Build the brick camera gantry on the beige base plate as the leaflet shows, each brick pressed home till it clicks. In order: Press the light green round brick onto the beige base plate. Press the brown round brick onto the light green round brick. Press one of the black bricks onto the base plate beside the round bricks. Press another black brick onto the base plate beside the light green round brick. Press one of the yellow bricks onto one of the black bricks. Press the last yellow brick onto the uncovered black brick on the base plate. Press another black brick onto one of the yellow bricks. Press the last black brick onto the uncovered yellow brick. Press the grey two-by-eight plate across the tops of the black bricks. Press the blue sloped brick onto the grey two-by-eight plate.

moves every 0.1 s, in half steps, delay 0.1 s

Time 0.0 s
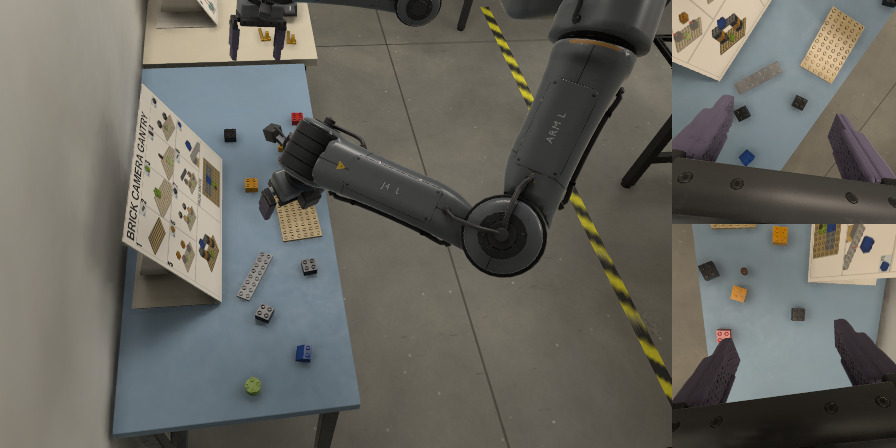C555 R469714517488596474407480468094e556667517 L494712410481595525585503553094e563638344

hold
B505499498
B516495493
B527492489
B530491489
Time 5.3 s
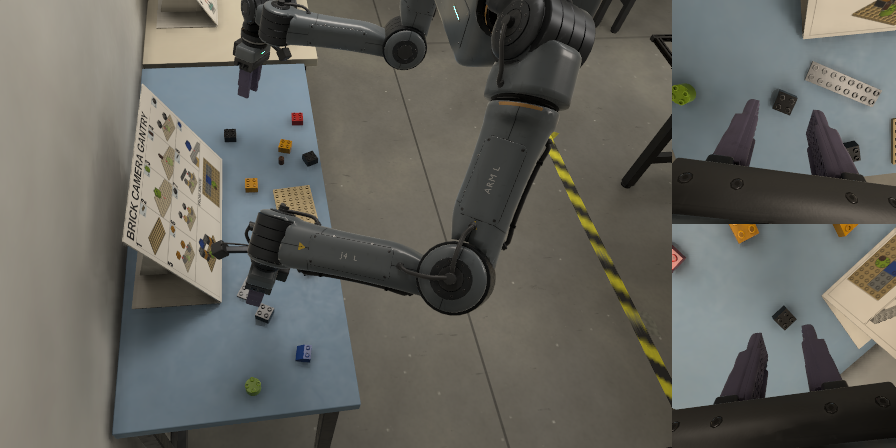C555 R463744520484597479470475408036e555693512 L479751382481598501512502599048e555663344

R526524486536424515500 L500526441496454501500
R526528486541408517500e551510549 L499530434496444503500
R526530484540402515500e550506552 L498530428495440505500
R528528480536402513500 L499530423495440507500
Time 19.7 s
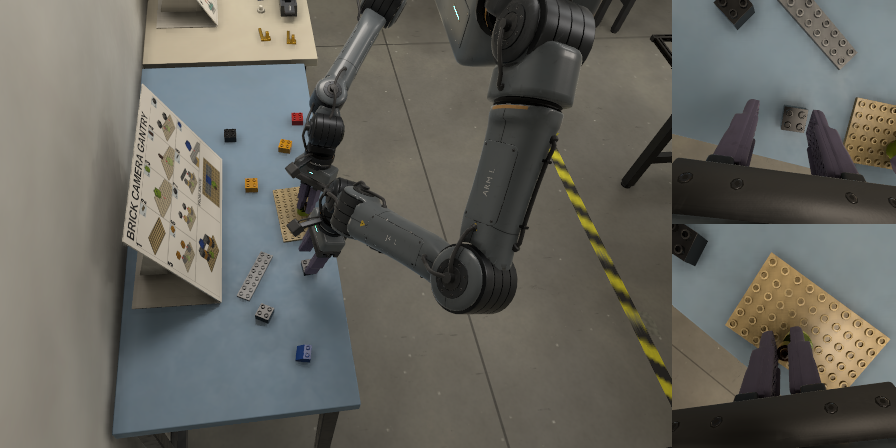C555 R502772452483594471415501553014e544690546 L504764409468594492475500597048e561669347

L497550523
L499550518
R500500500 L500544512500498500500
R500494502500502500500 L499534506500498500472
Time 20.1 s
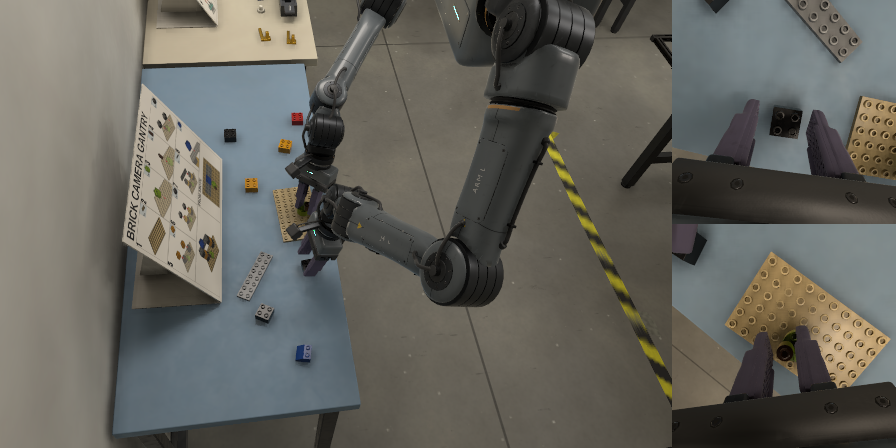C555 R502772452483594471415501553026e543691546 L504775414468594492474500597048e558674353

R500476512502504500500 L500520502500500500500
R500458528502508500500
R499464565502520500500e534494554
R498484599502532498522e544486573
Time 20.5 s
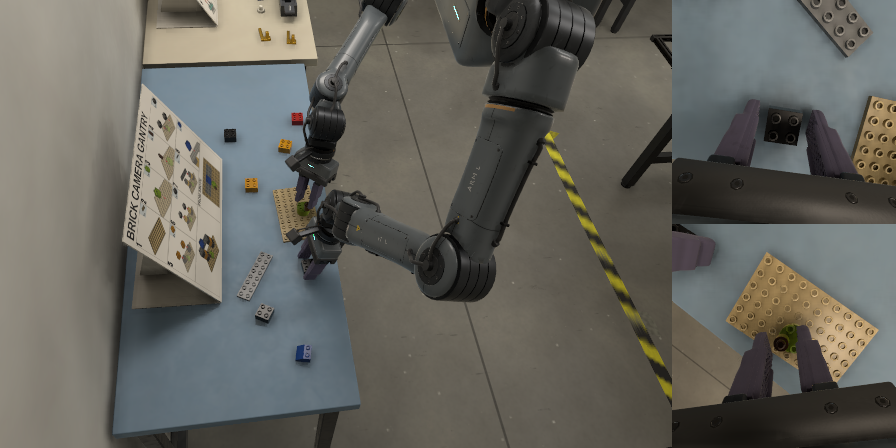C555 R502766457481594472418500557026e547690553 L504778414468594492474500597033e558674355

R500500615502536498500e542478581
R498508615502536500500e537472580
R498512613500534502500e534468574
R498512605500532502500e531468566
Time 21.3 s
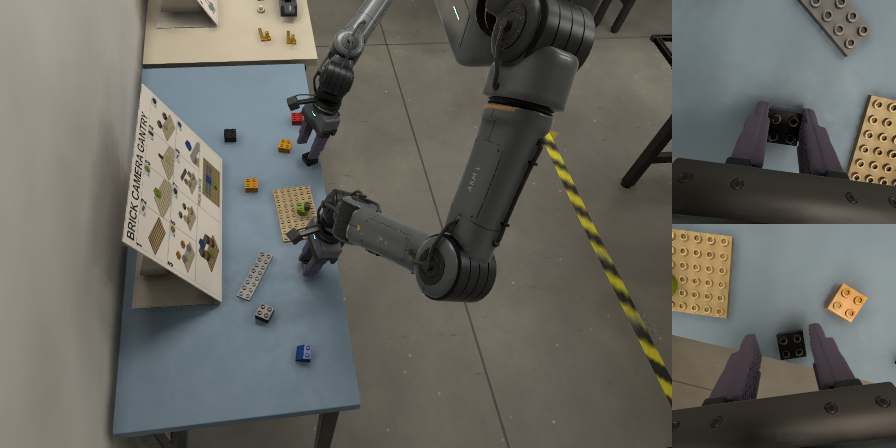C555 R502768498472595484451500587048e560680578 L504778414468594492474500597031e558674355

hold
hold
L496482513
L490466530
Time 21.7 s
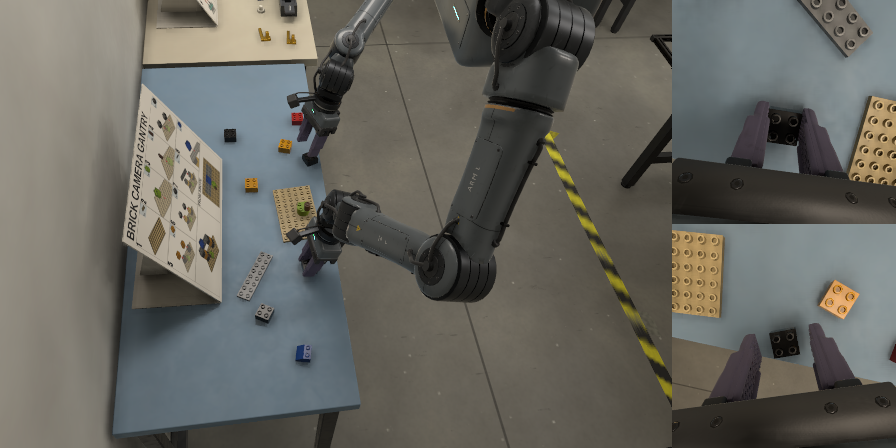C555 R502768498472595484451500587048e560680578 L504778414468595491474500597031e558674355

L477468556500502500500
L469476579500504498500
L466484590500504500500
L469490583500504500500
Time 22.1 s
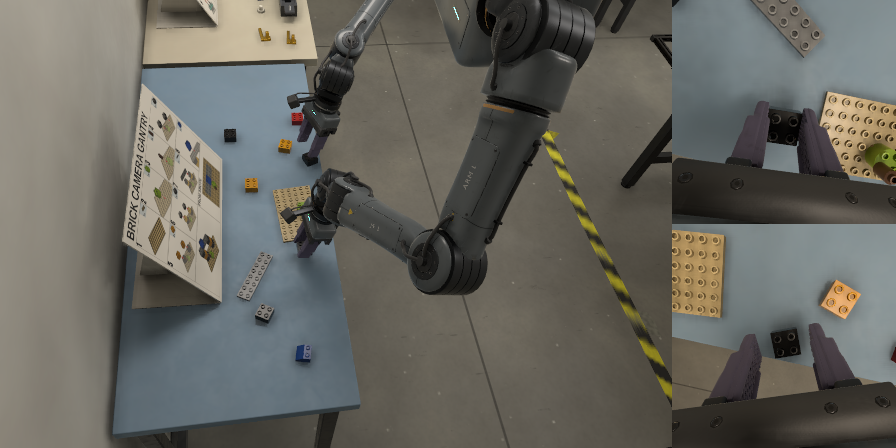C555 R502768498472595484450500587048e560680578 L499771428469595492476500597031e553680364

L478494562
L485498538
L491506519
L495512509
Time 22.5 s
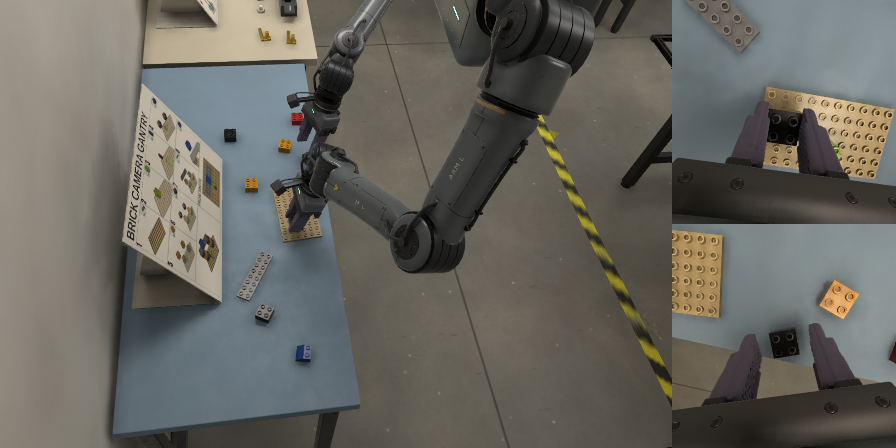C555 R502768498472595484450500587048e560680578 L494771440469595492477500597031e550683373

L499512504
L500510502500502500500
hold
hold
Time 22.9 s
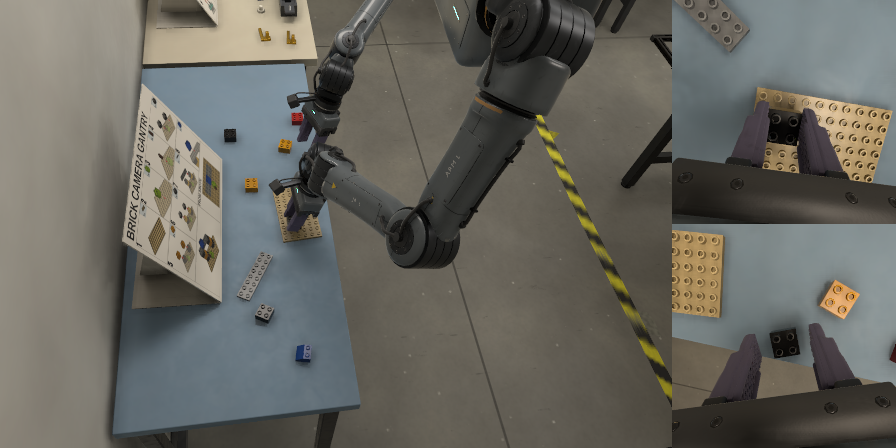C555 R502768498472595484450500587048e560680578 L494773441469595493478500598031e549683373

hold
L502506500
L502510500500498502500
L500510502
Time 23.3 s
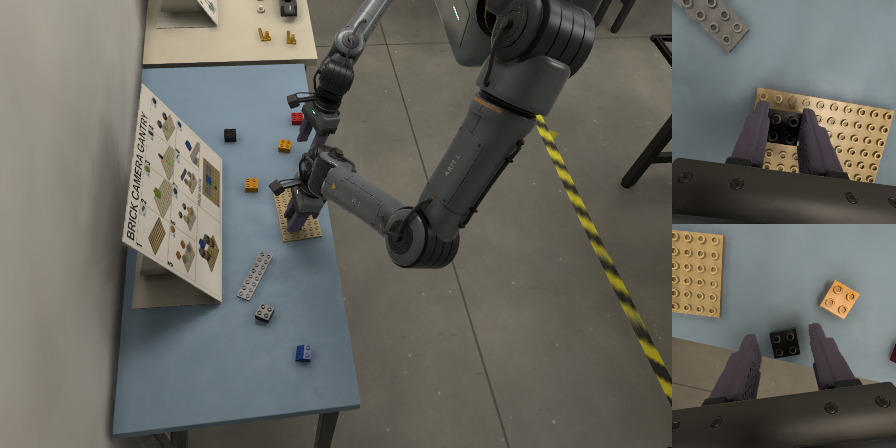C555 R502768498472595484450500587048e560680578 L494774441468595493478500598031e549683374

L498510500
L498510500
L500508500
L502510500
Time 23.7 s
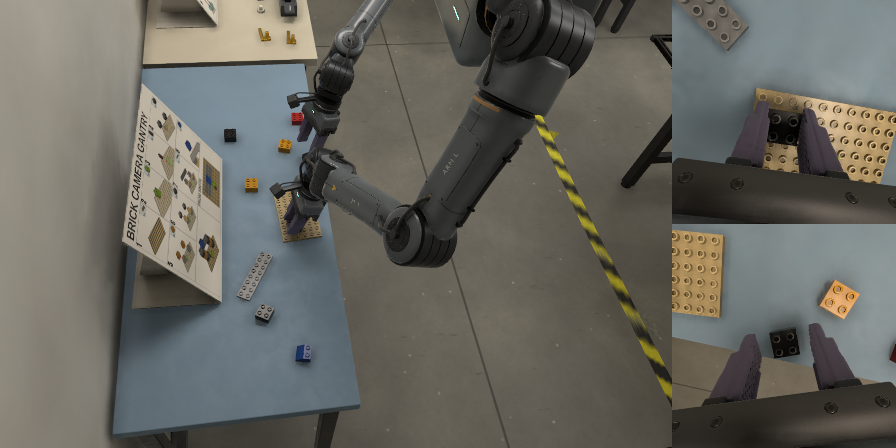C555 R502768498472595484450500587048e560680578 L494776441468594493477500597031e548683374

L502514500
L504518499
L504520499
hold
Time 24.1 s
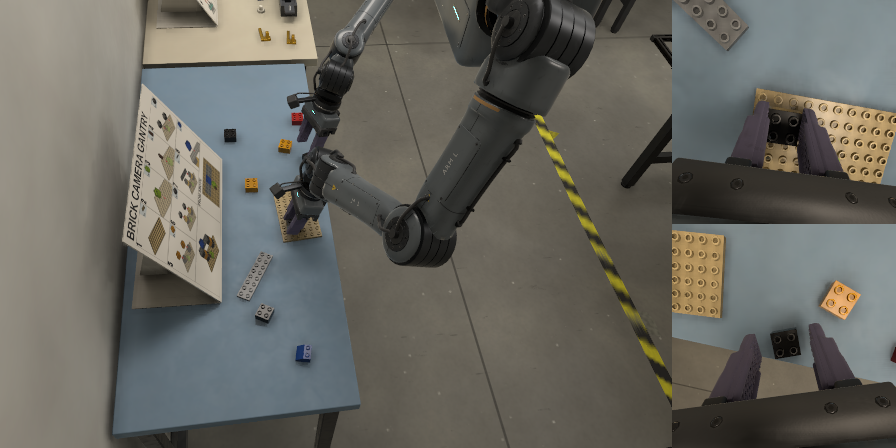C555 R502768498472595484450500587048e560680578 L494776441467594492477500597031e548683374

L504520499
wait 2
L504508499
L502496500
L502494502
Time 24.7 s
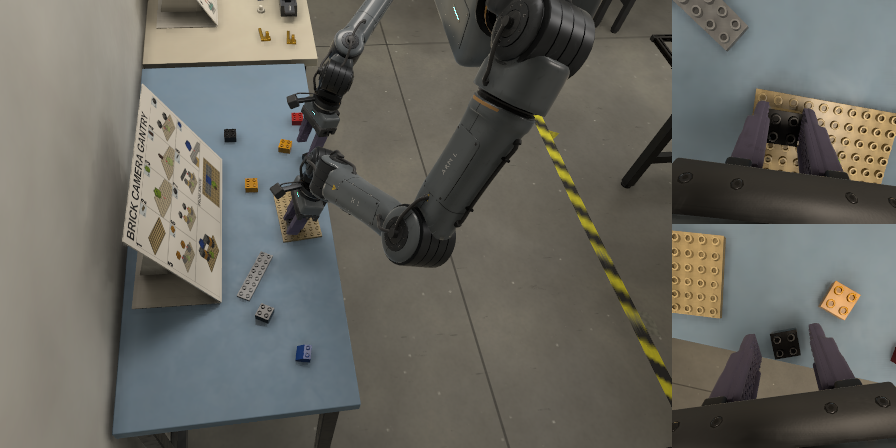C555 R502768498472595484450500587048e560680578 L494776441467594492477500597031e548683374

L502494500
L502500500
L502506500
L500508500
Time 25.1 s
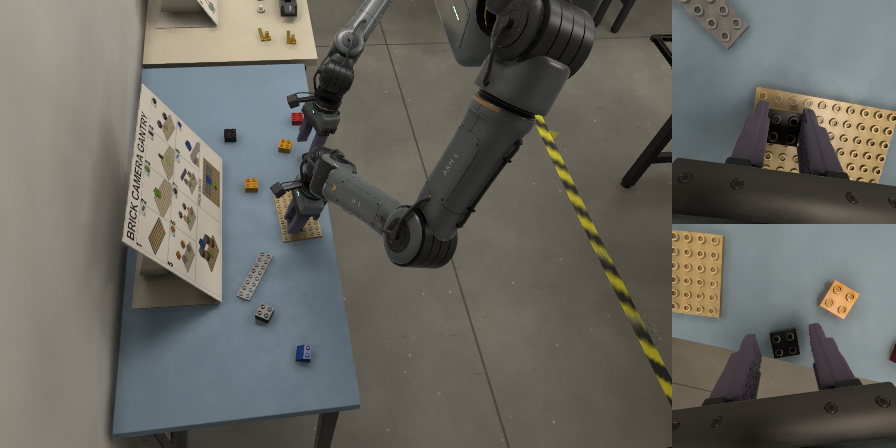C555 R502768498472595484450500587048e560680578 L494775441468594493477500597031e548683374

L500508500
L500512500
L500516500
L502520500
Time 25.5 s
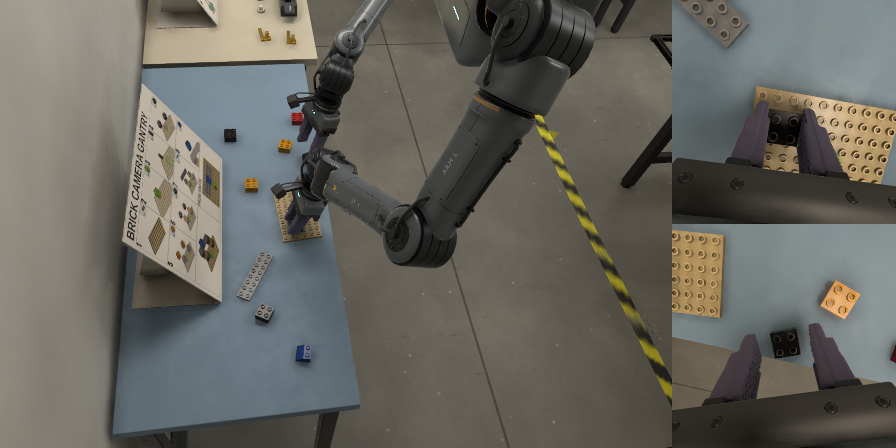C555 R502768498472595484450500587048e560679578 L494776441467594493477500597031e548683374

L502522498
hold
hold
L502508500
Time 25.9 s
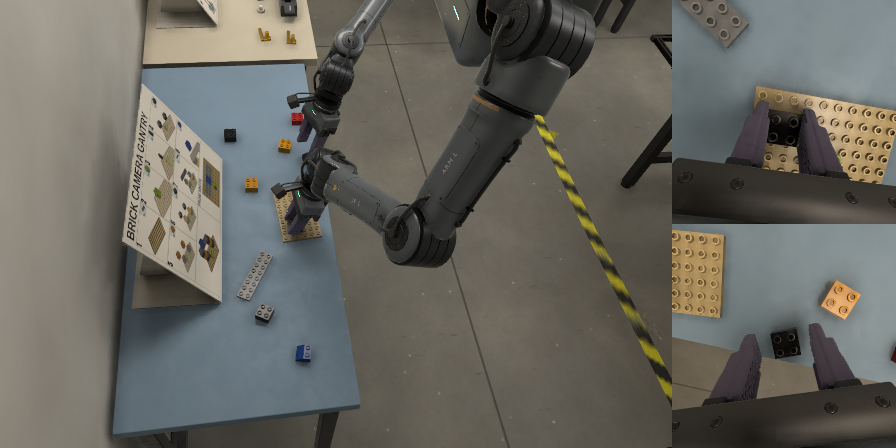C555 R502768498472595484450500587048e560680578 L494776441467594492477500597031e548683374

L500498500
L498494500
hold
L498500500
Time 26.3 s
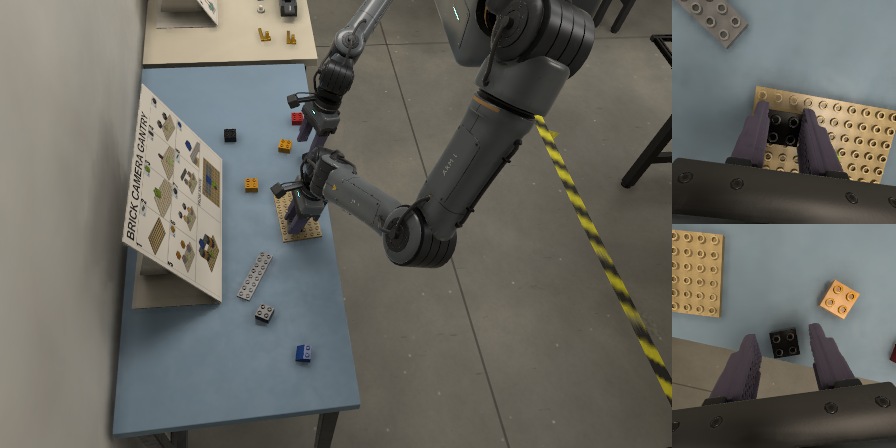C555 R502768498472595484450500587048e560680578 L494775441468594493477500597031e548683374

L500504500
L500508500
L500510500
L500510500
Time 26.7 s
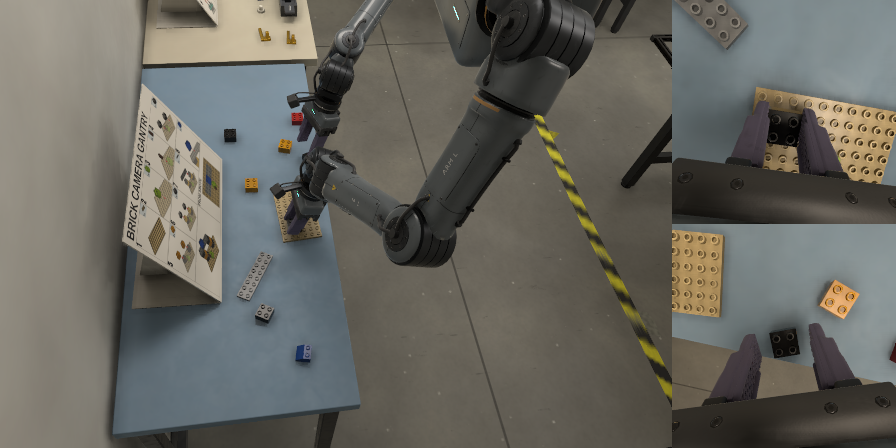C555 R502768498472595484450500587048e560680578 L494776441468594492477500597031e547683374

R500500500 L502514500
L502514498
L502514498
hold
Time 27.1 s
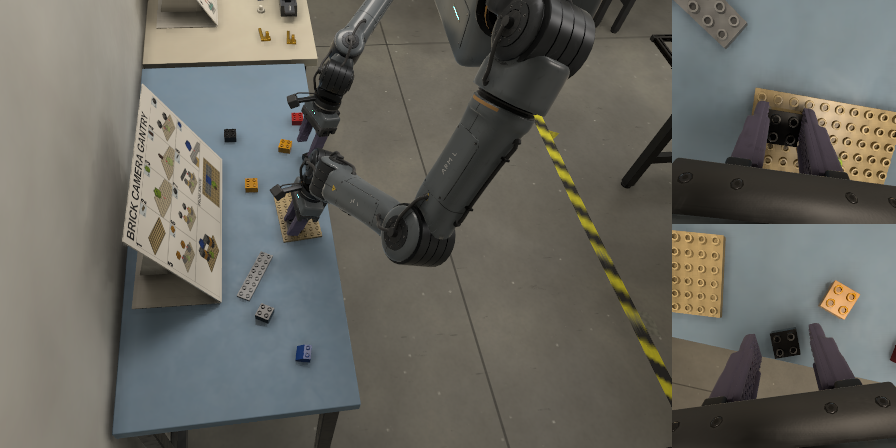C555 R502768498472595484450500587048e560680578 L494777441468594493477500597031e547683375

hold
R502512502 L502508500500500500515
R502526500 L500502500500500500512
R504536499500500502500
R502540500
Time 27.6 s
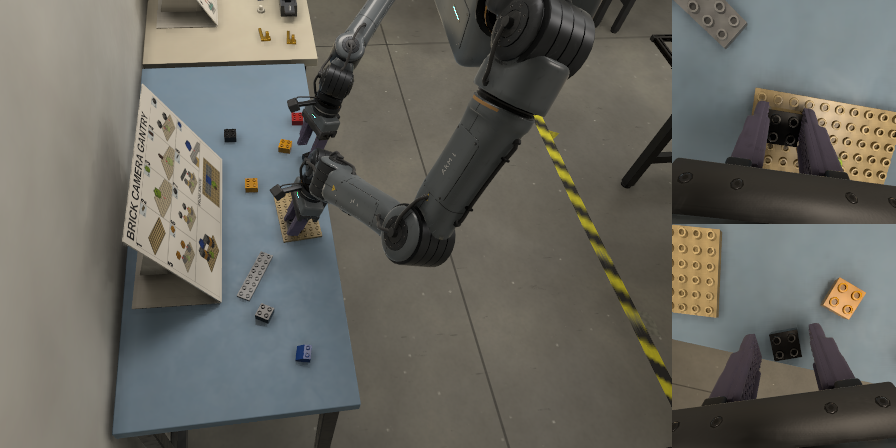C555 R502773498471594484451500587048e559681576 L494777441468594493477500597043e547683375

R502534500 L500500500
R502522498498498500471 L500494498
R502510500 L499470492500502500500
L495448480500506498500
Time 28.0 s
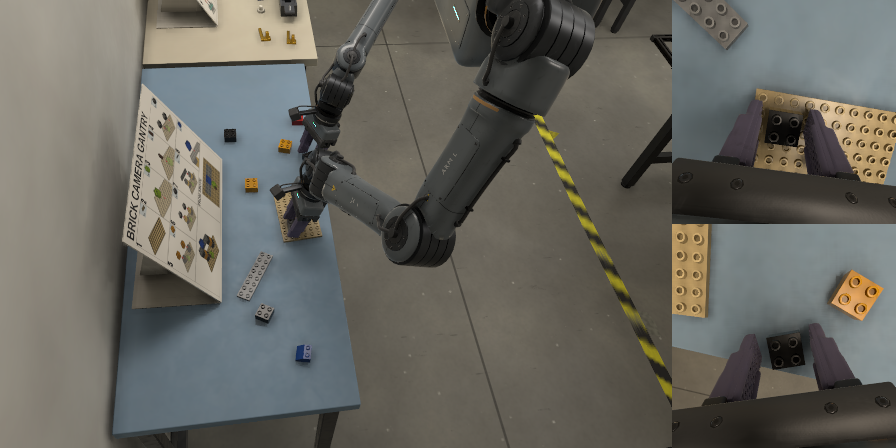C555 R503778498471594483450500586048e559682575 L494774441468594493478500598043e548682373

L486448445500516498500
L477462410500528498506e520464425
L473482391500534500500
L474500388502534500500
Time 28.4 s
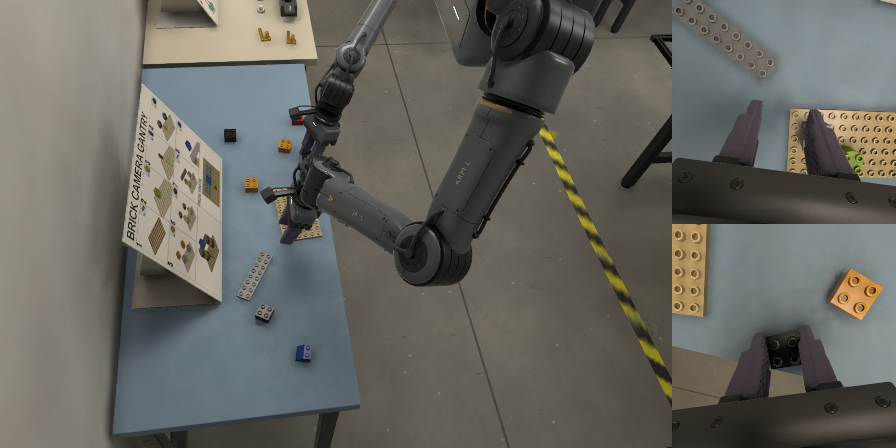C555 R503778497471594483450500586030e559682575 L490766423468595499497500600043e551675358

L472508387502534500500
L474508386500534500500
L474508388500534502500
L475508394500532502500
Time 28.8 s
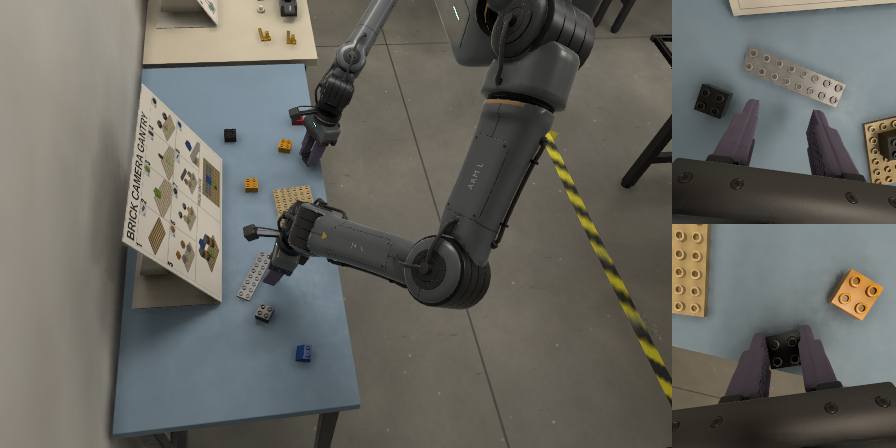C555 R503778498471594483450500586030e559682575 L483767398468594508523500597049e552663345

L480504416500526502500
L486502445500518502500
L494502473500508502500
hold
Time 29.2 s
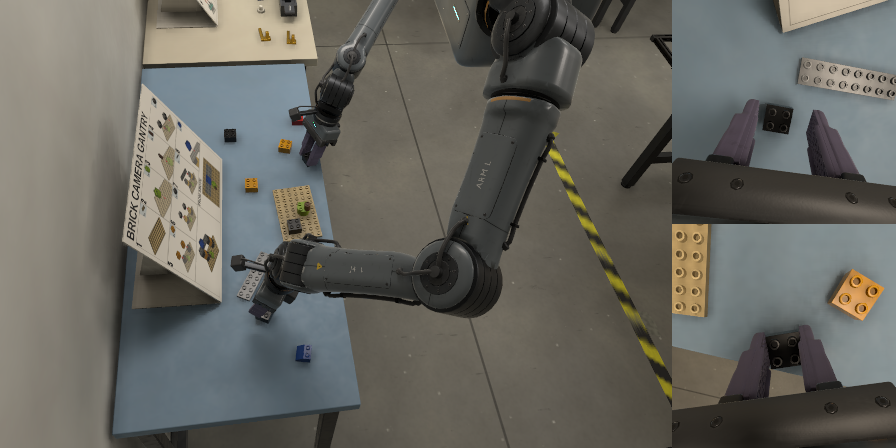C555 R503778498471594483450500586030e559682575 L480768385468594513537500593049e553658341

L500502500500500500500
hold
R497498496
R492482483500504500500
R485464462500510500500e503514475
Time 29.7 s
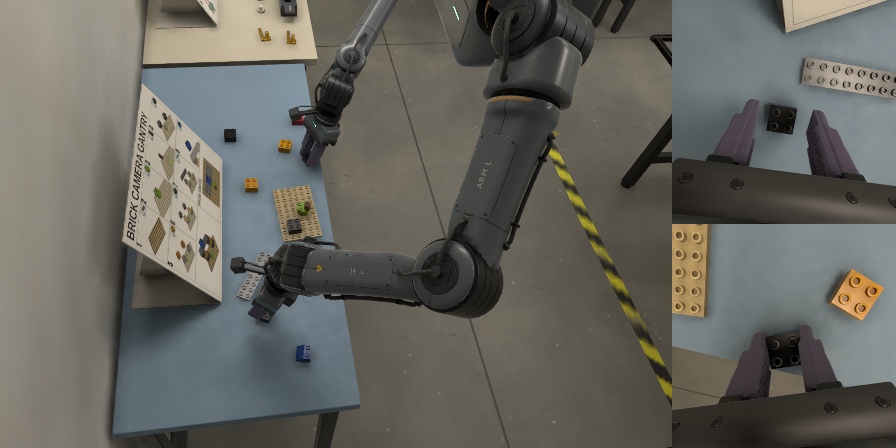C555 R502777497471594483450500587030e558682574 L480768385468594513537500593049e553658341

R470468431502518500500
R461478405502526500500
R455486393500528500500
R458490399500526500500
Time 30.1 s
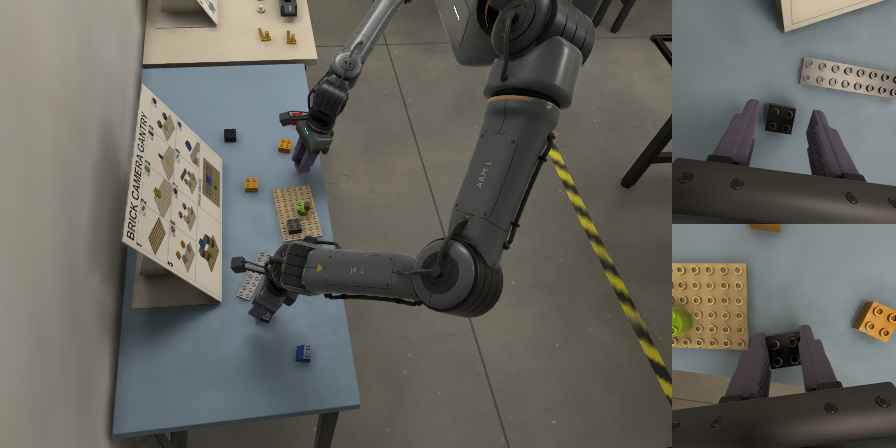C555 R495771480469594488464500593030e554689557 L480768385468594512537500593049e553658341

R469494425500518500500
R482498454500512500500
R491506477
R494512489500504502500 L502500502
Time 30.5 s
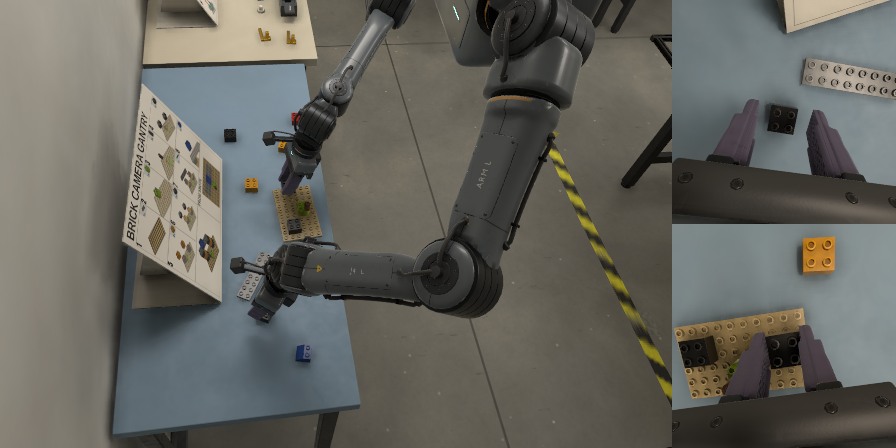C555 R489770466468594492477500597030e548692545 L480768385468594512537500593049e553658341

R497512494
R500510498
R500506500
hold
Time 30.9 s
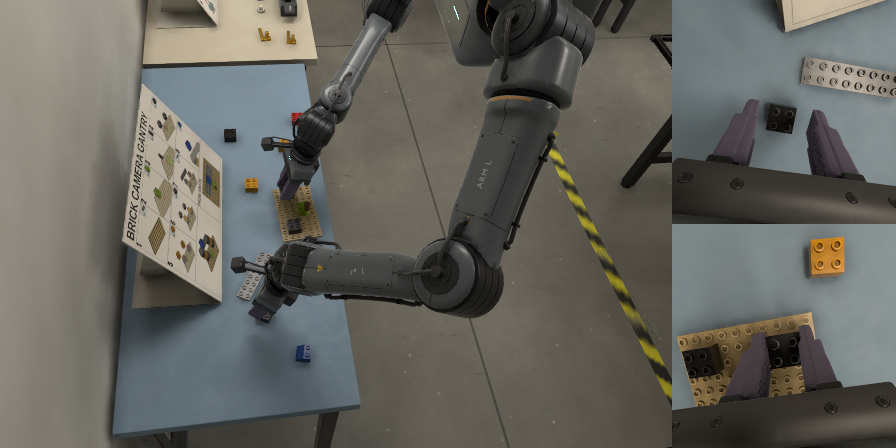C555 R488773465467594493478499598030e547692544 L480768385468594513537500593049e553658341

hold
R502504502498498498500
R505510503e512502498
R502512502e508502497
